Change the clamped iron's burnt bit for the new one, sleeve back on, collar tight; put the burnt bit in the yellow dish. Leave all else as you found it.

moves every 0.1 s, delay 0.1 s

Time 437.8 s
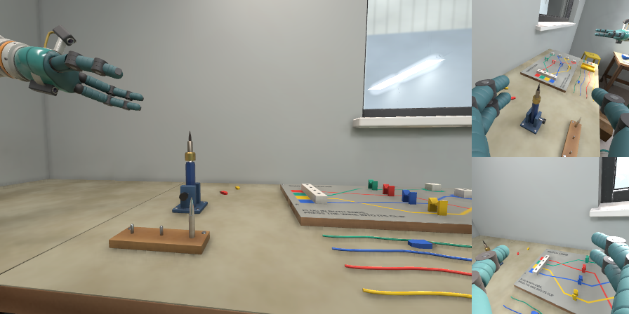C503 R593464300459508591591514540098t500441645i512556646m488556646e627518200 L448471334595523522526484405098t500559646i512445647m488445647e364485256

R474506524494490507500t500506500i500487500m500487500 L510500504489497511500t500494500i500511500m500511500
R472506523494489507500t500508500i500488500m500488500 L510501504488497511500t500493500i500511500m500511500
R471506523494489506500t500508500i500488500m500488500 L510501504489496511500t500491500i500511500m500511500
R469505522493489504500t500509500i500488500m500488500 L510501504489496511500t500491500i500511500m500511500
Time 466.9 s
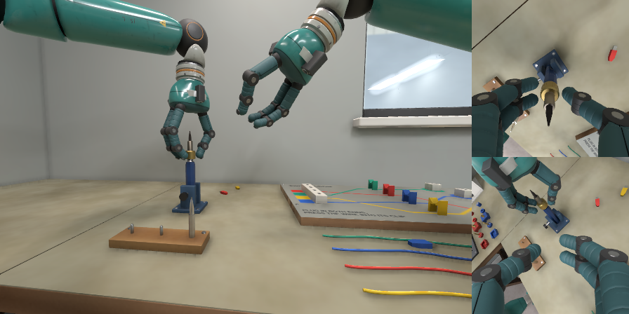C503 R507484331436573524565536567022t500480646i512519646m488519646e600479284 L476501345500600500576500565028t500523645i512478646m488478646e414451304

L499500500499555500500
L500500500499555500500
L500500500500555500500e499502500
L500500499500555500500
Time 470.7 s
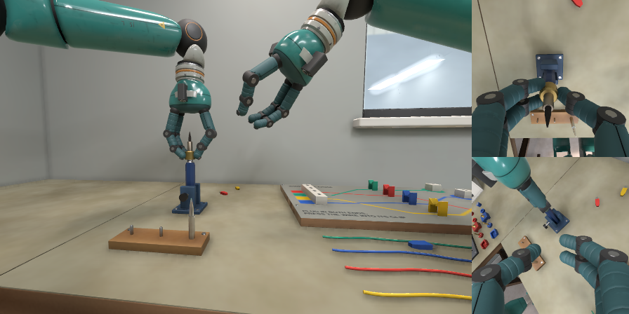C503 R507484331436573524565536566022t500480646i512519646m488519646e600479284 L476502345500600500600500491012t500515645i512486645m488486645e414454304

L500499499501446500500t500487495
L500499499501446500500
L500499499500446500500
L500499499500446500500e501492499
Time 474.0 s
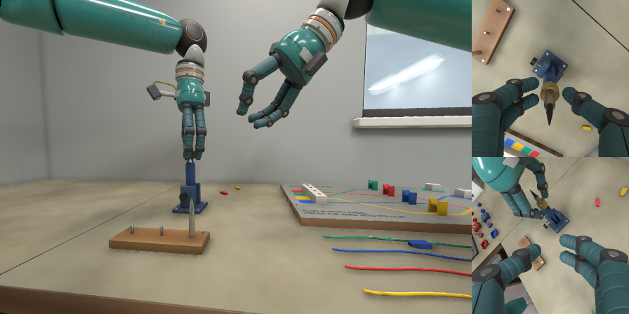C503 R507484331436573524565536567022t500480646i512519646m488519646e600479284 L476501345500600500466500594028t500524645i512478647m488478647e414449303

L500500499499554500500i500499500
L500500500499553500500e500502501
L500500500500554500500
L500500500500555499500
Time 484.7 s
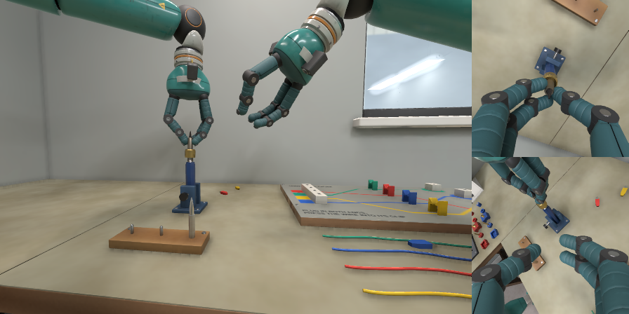C503 R507484331436573524565536567022t500480646i512519646m488519646e600479284 L475494346500600500404500472000t500510645i512489646m488497645e416442301

hold
hold
hold
hold
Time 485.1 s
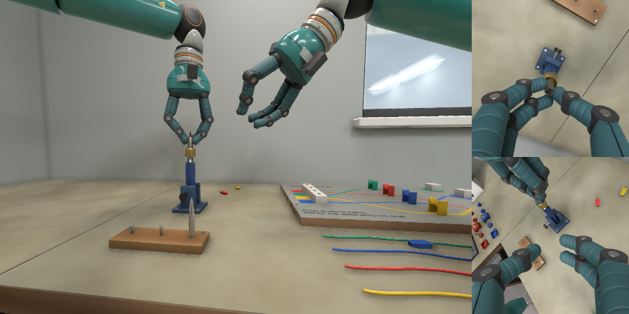C503 R507484331436573524565536567022t500480646i512519646m488519646e600479284 L475494346500600500404500472000t500510645i512489646m488497645e416442301

Rt500503499i500499500m500499500 L500494500
Rt500506498i500496499m500496499 L500488500
Rt500503500i500499500m500499500 L501485500
Rt500499501 L500484500
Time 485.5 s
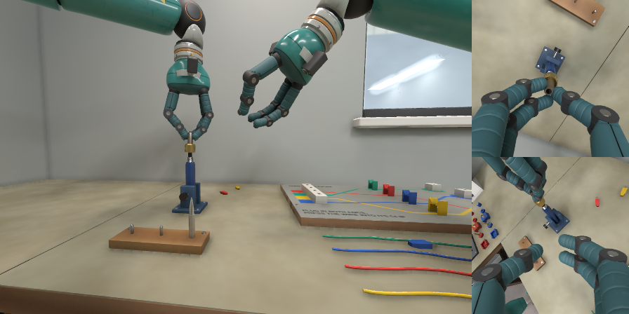C503 R507484331436573524565536567016t500483644i512517646m488517646e600479284 L475490346500600500404500472000t500509645i512488646m488497645e416441301

Rt500497501 L500480500
L499475500
L498471498e505485495
L495471495e501483492
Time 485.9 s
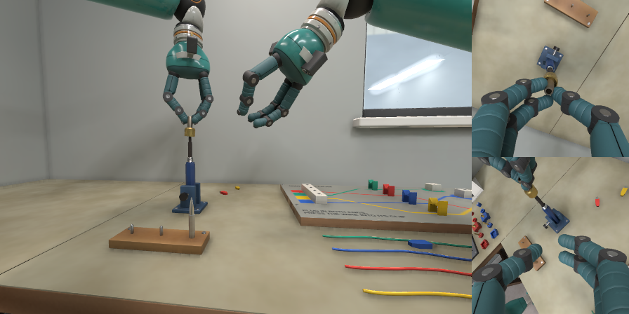C503 R507484331436573524565536567019t500481645i512517646m488517646e600479284 L475481346500600500404500472000t500509645i512488646m488497645e417438300

L485483485e485485487
R498500500 L475496476e469490482
R490502504 L469503471e462496480
R481505508 L469505470
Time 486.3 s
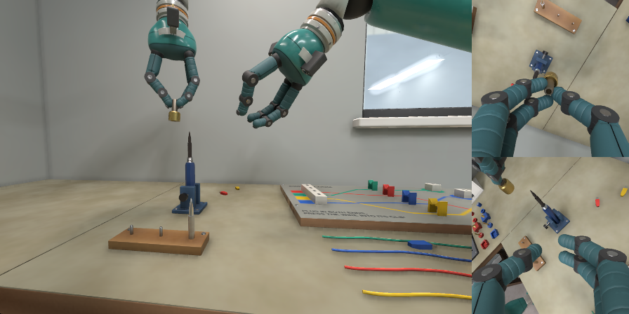C503 R505485332436573523565536567019t500481645i512517646m488517646e599479285 L465476337500600501404500472000t500509644i512488646m488497645e407432292

R475505511 L470504471499500500500
R471506513 L472504472
R470506513 L477503477
R471506512 L483502483
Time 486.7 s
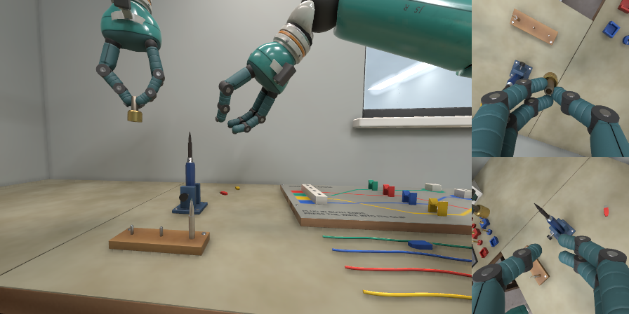C503 R495487337436573523565536566019t500481645i512518646m488518646e591479289 L455478326500600500404500472000t500509644i512488646m488497645e396433285

R474506512 L491501491
R478505510
R488503506
Li500506498
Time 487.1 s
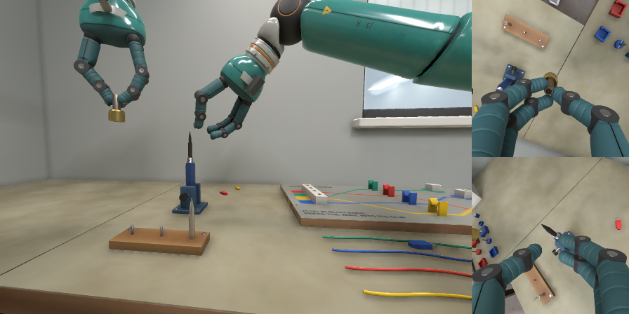C503 R485489343436573523565536566019t500481645i512518646m488518646e581478294 L451478325500600500404500472000t500509644i512488646m488497645e391434283

hold
hold
hold
R499500500
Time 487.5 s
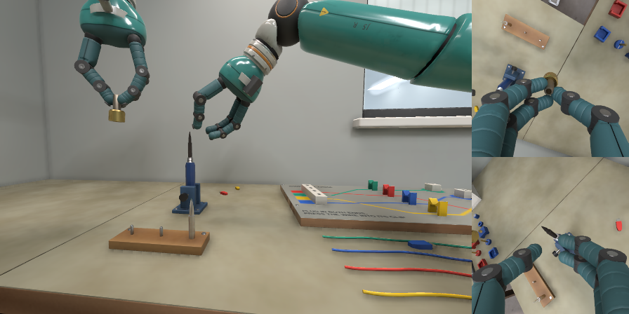C503 R484489341436573523565536567019t500481645i512518646m488518646e580478293 L451478323500600500404500472000t500509644i512488646m488497645e391434282

hold
R499501500 Lt500497500
R495508502
R489515503
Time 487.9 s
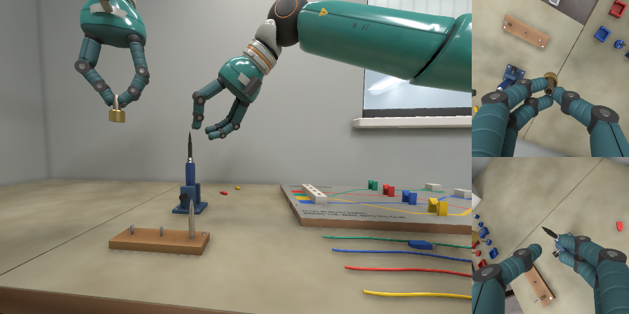C503 R484490341436573524565536567019t500481645i512518646m488518646e580479293 L451478323500600500404500472000t500510645i512489646m488497645e391434282

R487518504 Lt500496498i500507497
R487517504
R489514504
R491511504
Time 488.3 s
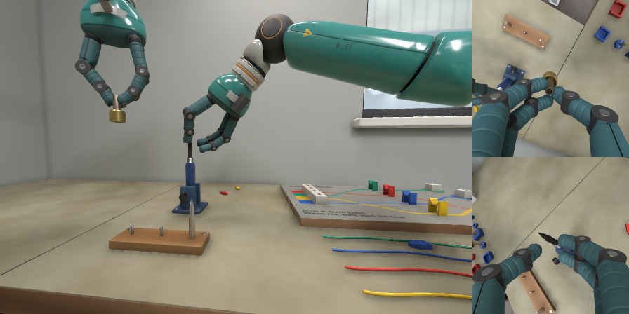C503 R479497343436573523565536567019t500481645i512518646m488518646e576482294 L451478323500600500404500472000t500510645i512489646m488497645e391434282

R494507502
hold
hold
hold
Rt500505500i500496500m500496500
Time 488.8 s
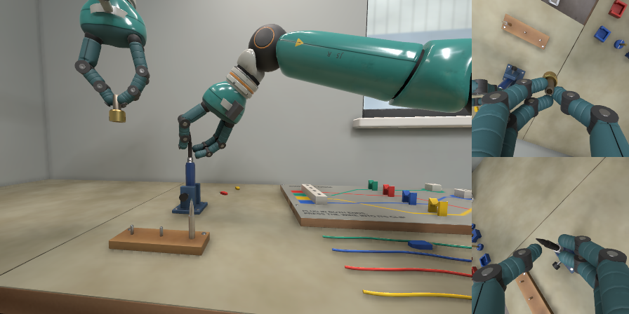C503 R477499344436573523565536566019t500481645i512518646m488518646e574483294 L451478323500600500404500472000t500510645i512489646m488497645e391434282

hold
Rt500505500i500496500m500496500
Rt500505500i500496500m500496500
Rt500505500i500496500m500496500
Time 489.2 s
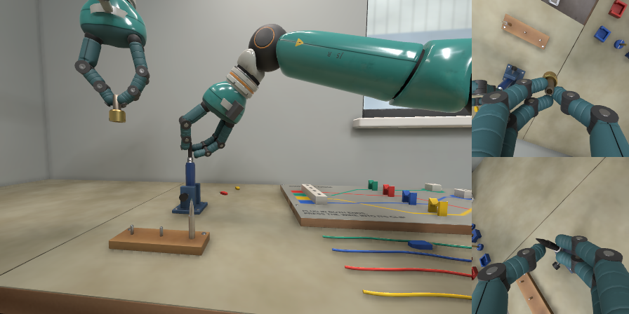C503 R477499344436573523565536566010t500486645i512514646m488514646e574483294 L451478323500600500404500472000t500510645i512489646m488497645e391434282

Rt500505500i500496500m500496500
Rt500505500i500495500m500495500
Rt500501500i500498500
Ri500501500m500495500
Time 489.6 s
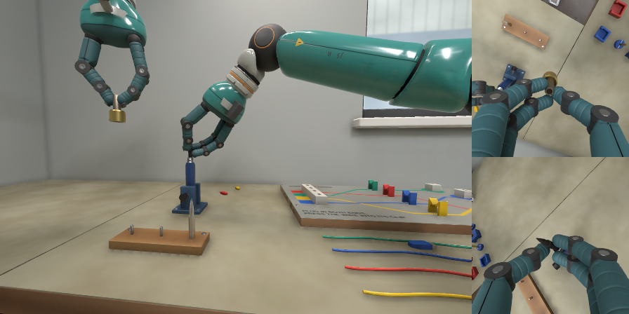C503 R477499344436573523565536566001t500491646i512510647m488509646e574483294 L451478323500600500404500472000t500510645i512489646m488497645e391434282

Rt500503499i500498499m500499500
Rt500507497i500495498m500498498
Ri500494498
Rt500504498i500496498m500500499
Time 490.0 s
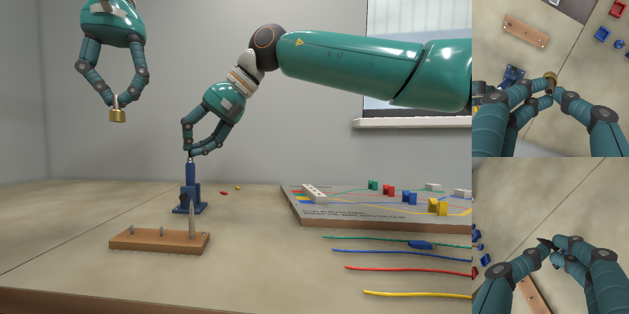C503 R477499344436573523565536567000t500492645i512510647m488505645e574483294 L451478323500600500404500472000t500510645i512489646m488497645e391434282

Rt500503499i500496499m500501501
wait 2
R500498500
R500496500
R500490500
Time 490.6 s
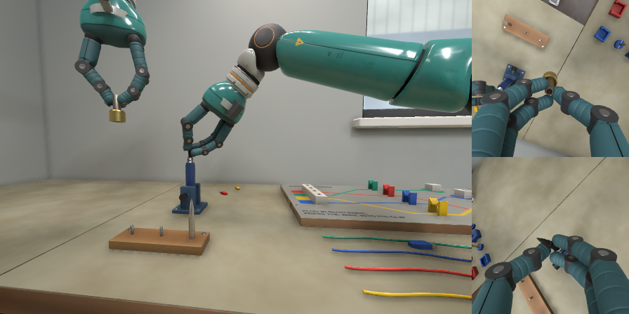C503 R477499344436573523565536566000t500492646i512510647m488506646e574483294 L451478323500600500404500472000t500510645i512489646m488497645e391434282

R500484500
R500479500
R501479499499501499500
R507480497499504499500
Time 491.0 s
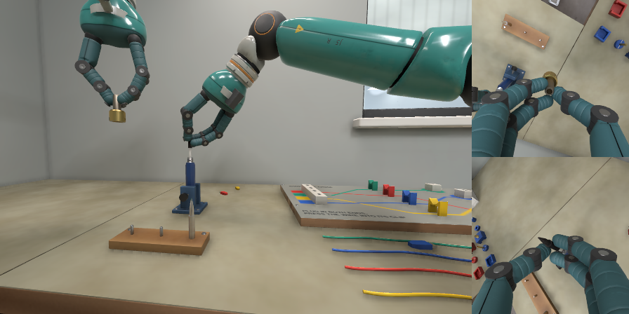C503 R477493344436573524565536566000t500492645i512510647m488506646e573479295 L451478323500600500404500472000t500510645i512489646m488497645e391434282

R514484495498508498500
R521490492496513497500
R527497489495516497500
R534501487495517497500
